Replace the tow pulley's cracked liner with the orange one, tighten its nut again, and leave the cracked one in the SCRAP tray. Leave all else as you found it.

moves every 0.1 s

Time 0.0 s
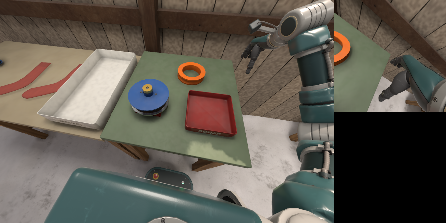C559 R591582364500600499519501598096t515488623i521606624m504606625r487607622l472604602e609575272

R499499499
hold
Ri501500500r500489501l500498501
Ri502500500m501500500r500458494l502476507
Rm502500500r502437467l506446496
Rm502500500r503451448l507440468
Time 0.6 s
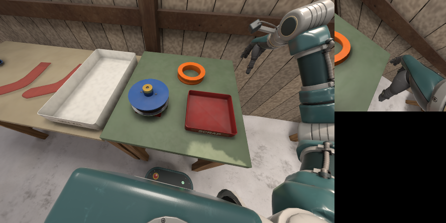C559 R591582363500600499519501598096t515488623i523605624m505606625r489548601l476560605e609575272

Ri501500500r502479458l505464455
Rl501490466
Rl500501485
Ri500498501r500501495
R497499499t500506501i500492501m500494500l501501497
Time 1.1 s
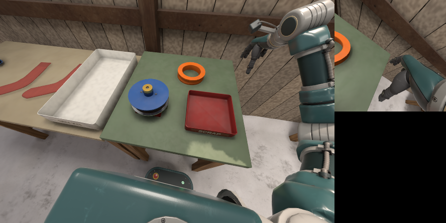C559 R591582363500600499519501598096t515488623i524604625m506606625r490540568l479539561e609575272

R495499498500502500500t500511501i500493501m500489500
R487498495500505500500t500508501i500495500m500495500l500500499
R477497492500508500500t500504500i500497500m500495500
R463496488500513500500t500505501i500497500
R450495484500519500500t500511501i500495501m500494500r500500497l500500498
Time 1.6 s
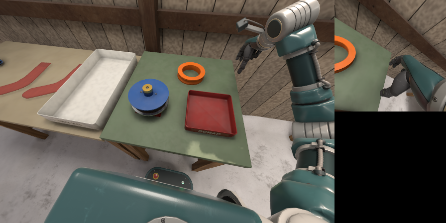C559 R580581360500600499534501594080t515500625i524595626m506596625r490540566l478539559e607576274

R442494481500522500500t500502500i500499500m500499500r501500500l501500500e481498524
R440492480500523500500t500496499i500501499r500500501e482484527
R442492481500522500500i500502499l500500501e488464525
R445493482500521500500e492441522
R447494482499521501500
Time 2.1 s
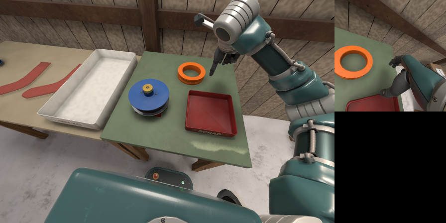C559 R554578351500600501564500577081t515499624i524595625m506595625r490540566l479539560e599563286

R445493481499522501500
R441493480499523501500e462419522
R440492479499524500500e452424519
R441493479499524500500e442440517
R440493480499524501500e437453514
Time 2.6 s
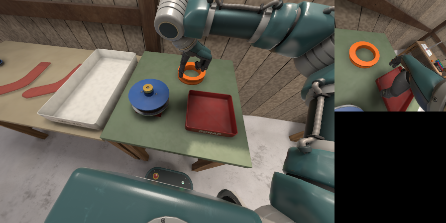C559 R523575340501600500591500541081t515499624i524595625m506595625r490540566l478539560e579527297

R440493480500524501500e435462510
R439493479500523501500e432464504
R441494479499523501500e433474501
R444495480499523501500e438486500
R450499482499522500500e445496500
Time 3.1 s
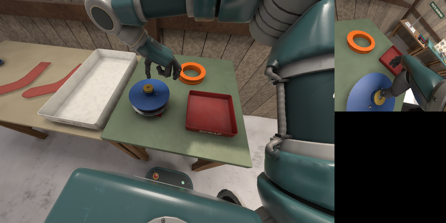C559 R494572330500600500600500501081t515499624i524595625m506595625r490540566l478539560e545511299

R460504486500518500500e456501499
R471508490500515500500e469504499
R483510493500511501500e480501498
R492509496500507501500e488497497
R498506498500504501500e494497497
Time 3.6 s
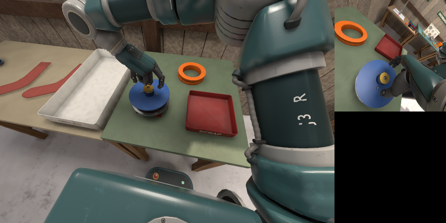C559 R483576326500600500598500479081t515499624i524595625m506595625r490540566l478539560e530511298

R500503499e498498498
hold
hold
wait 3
R500500498
hold
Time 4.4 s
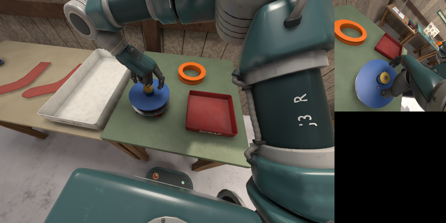C559 R483577326500600500598500478081t515499624i524595625m506595625r490540566l478539560e529510297

hold
hold
R500502499t500505500i500495500m500496500
R500506499t500511500i500489500m500491500e497500500
R499513498t500513500i500487500m500488500e495500499
R499516498t500513500i500487500m500488500e494502500
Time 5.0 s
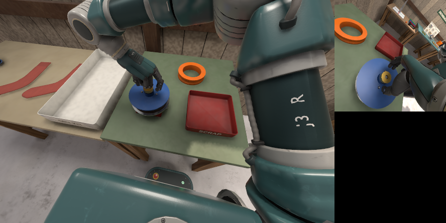C559 R483579326500600500598500478062t515508624i523584625m506586625r490540566l478539560e528510297

R499514498t500511500i500488500m500488500e495503501
R499507499t500510500i500488500m500488500
R500502499t500509500i500488500m500488500
R500500500t500509500i500496500m500493500
R500500500500499500500t500497500i500502500m500495500
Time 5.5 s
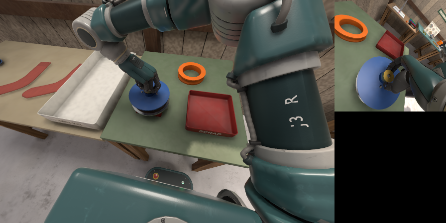C559 R482583326500600500598500478034t515521625i524570626m506569626r490540566l478539560e527511297

Rt501506499i499495499m500497499
Rt502521495i499487497m500490496r500500497l501501498
Rt504534489i498481495m500484493e502504503
R500500499500499500500t504532489i498483495r500500497l501500497
Rt504534487i497482494m499483493r500500497l500500498
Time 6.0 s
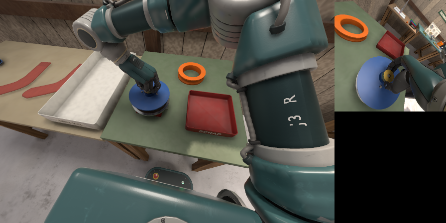C559 R482584326500600500598500480031t514523624i524569625m506568625r490540563l479540557e528512298

R500500500501499500500t505535487i497481494r500500497l500500498
R500500500501499500500t505532489i498482495m499484494r500500497l500500498e502504502
R500500499500497500500t505533488i498481494m500483493r500500497l501501498e504507504
R500500499500496500500t506535487i497480494l501501498e505508505
R500500500500491500500r500501497l500501498e507508506
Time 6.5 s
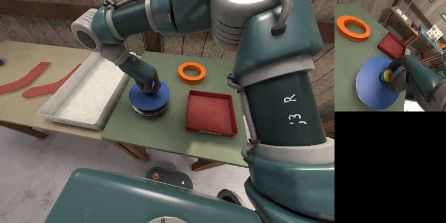C559 R482583326500600500599500485030t515523624i524569625m506567625r490540559l479541553e529513299

R500500500500485500500l500500498e509510507
R500500500500478500500e514515509
R500500500501472500500t501535486r500501499l500501499
R500499501501465500500
R499499502501459500500t497534487i499479493m501487494r499502499l500501499
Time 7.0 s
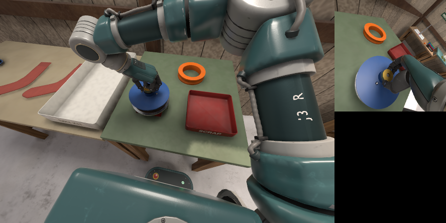C559 R483584325500600500595500531028t521524624i522570626m505564624r490542556l478542551e535517302

R499499503501452500500e529503503
R498499503501447500500t496533487
R498499502501444500500t499532488i498480494
R498498500501444500500t503531489i498482495m499486495
R498498499501444500500
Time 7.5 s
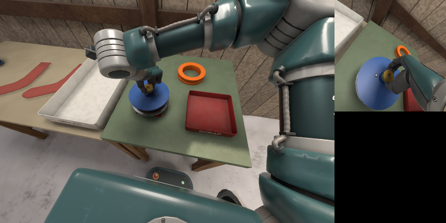C559 R483584326500600500541500591029t511524624i524568625m506567625r490543556l478542551e554518302

R498498499501445500500t506530490i497484495
R498498499501445500500e552516490
R499498498501445500500t506528491m501487495
R499498498501448500500i498484495m501488495
R498499498500451500500
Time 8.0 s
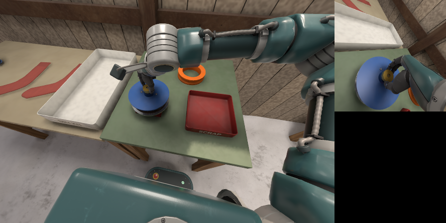C559 R482583326500600500441500581029t514524624i524569626m506567625r490543556l478542551e578526297

R498499498500453500500e522522495
R499498497500455500500t504529490i498482494m499486494
R499499497500456500500
R499499497500454500500t504530490i497481494e498539509
R499499497500452499500t504531489i497480494
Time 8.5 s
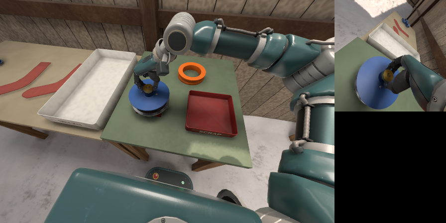C559 R482583326500600501401500514029t514525624i524570626m505567625r490543556l478542551e584540297

R500499497499449499500
R500499497499447499500t504530489m501485493
R500500497499445499500
R501500496499444499500
R501500496499444498500
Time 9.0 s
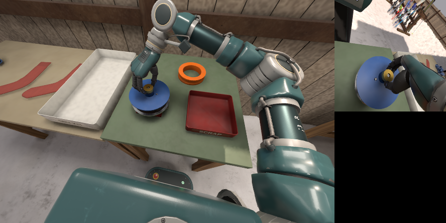C559 R482583326499600501430500428029t514525624i525569626m506568625r490543556l478542551e568552306

R502500496500444498500
R502500496500444498500
R502499497500444498500
R502499498500444498500e457438497
R502499498501444498500t507531489m499485494e461422490
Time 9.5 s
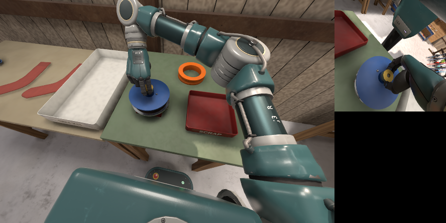C559 R482583325499600500519500402029t514524624i525569625m507567625r490543556l478542551e544544309

R503499499501443498500e460430484
R503499499501445498500t506533488e466455485
R503499500500457498500e480473488
R503499501500470499500
R502499501500484499500
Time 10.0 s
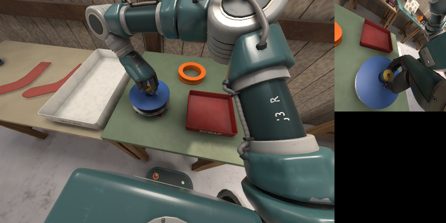C559 R482583326499600499581500442029t515524624i524569625m506566625r490543556l478542551e531522304

R502499501501494499500
Re498496498
Rt505532489m500487495
hold
Rt504526492i497484495m500489496
R501499501500502499500t502510498i499494499m500496499
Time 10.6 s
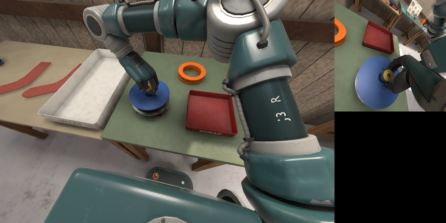C559 R482583326499600500583500444029t514524624i524569625m506566625r490543556l478542551e531521303

R501499502500505499500t501500500i501500500m500501500
R501499502501513500500t501499500i501501500
R501500501501523500500t501498500i500501500m500501500
R501500500500537500500t501498500i500502500m500500499e515520509
R501500499499549499500t501496500i500505500m500503500r500500501l500500501e526532512
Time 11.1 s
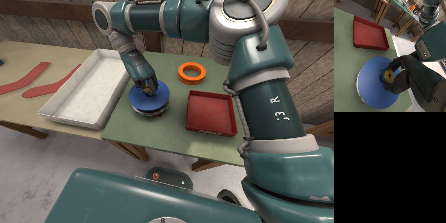C559 R482583327499600501561501421036t514521624i525572626m505572626r490543556l478542551e533525305

R501500499499555500500t501495500i499507499m501506499r500499504l500498504e534531511
R500499498499556500500i499505499m501505499l500499503e539525507
R500498497499556500500i499501500m501504499r500498506l501498505
R500499498499556500500m500501500r500500504l500500503
R500499498500555500500r500500503l500500502e550495491
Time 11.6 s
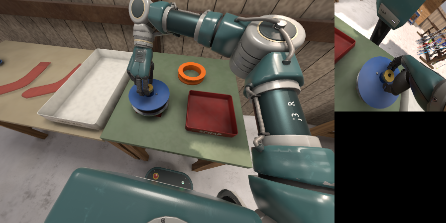C559 R482583326500600500478500402047t515516624i524578625m506578625r490541562l478540556e554535307

R500499498500555501500m500499501r500500502l500500502
R500498498500555501500r500500502e548483482
R500499499499556501500t500501500r500500502
R499499499500556501500l501500501e533467475
R498500498500555501500r500499501e520453471
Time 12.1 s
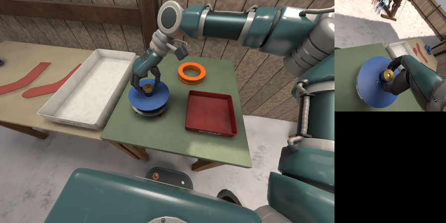C559 R482583326500600500403500474046t515517624i523577626m506577625r490541565l478540559e576525298

R498499497500553501500
R497499497500551500500l500499501e477423463
R496500497500548500500
R496500497500545500500e416414444
R498500498500545501500e394431436
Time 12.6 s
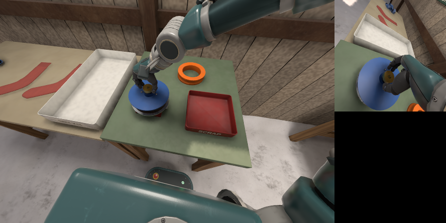C559 R481583325500600499419501558045t515517624i523577626m506577625r490540566l478539560e558487277

R500499500500538500500l501500500
R500499500500522500500
hold
hold
hold
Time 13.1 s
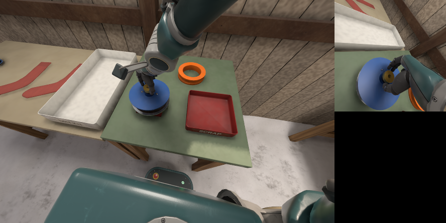C559 R483583326500600500444500583045t515517624i523577626m506577625r490540566l479539560e534476262

hold
hold
R499500499
R499501500
hold
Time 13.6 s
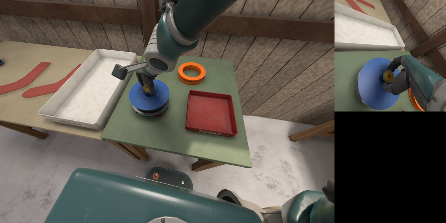C559 R482583326500600500444500583045t515517624i523577626m506577625r490540566l479539560e533476262

R498500499
hold
hold
hold
R500500499t500504500i500495500m500495500
R501501499500499500500t500510500i500489500m500489500
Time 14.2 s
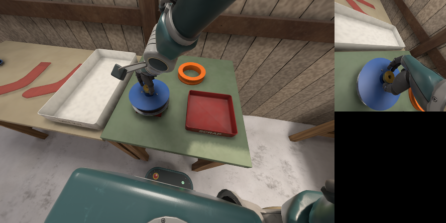C559 R482583326500600500444500583043t515518624i523576626m506576626r490540566l479539560e533476262

Rt500504500i500498500m500498500
R500500498500498500500t501512498i500495499m500495498r500500498l500500498
R500500498500493500500t501520495i499492497m500491496r500500497e522505512
R499500499500487500500t502524493i499488497m499488496r500500497l501500497e544513525
R499500500500477500500m499488496r500500497
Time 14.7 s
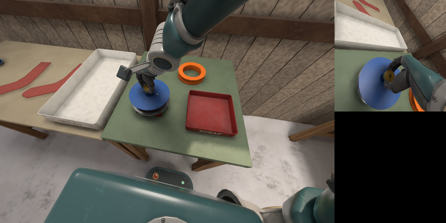C559 R483583326500600499438501579030t516525624i524569625m506571625r490540564l479539558e543478267

R500499500501467500500t501523493i499489498m500487496r500500497l501501497
R501499501501462500500i499491498r500500497
R501499502501459500500r500500497l500500498e566585546
R500499502500457500500i498490497r500501497l500500498
R500500502500453500500e517571531
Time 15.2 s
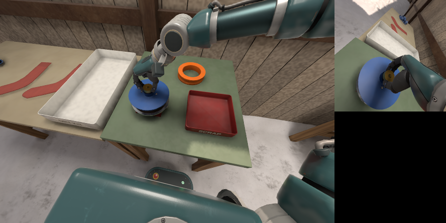C559 R482583326501600500402501521029t518525624i524568625m506570625r490540559l479540554e578514292

R500500501500448500500t497523493r500501498l500501498
R499500501500444500500e478547527
R499500501500442500500
R498500501500442500500t496522493i498488497r500501499l500501499e455523522
R498500500500442500500
